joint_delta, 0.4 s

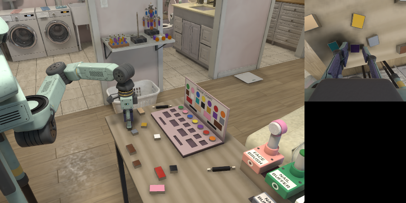R joints -65 97 74 127 75 98 145, 594 2 875, 0 0 -100, -49 -87 0, 40. Torso joints 588. Base. Camera 202 -755 1492, 49 70 -52, 81 -59 -3

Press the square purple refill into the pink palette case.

R499493511505512494504474
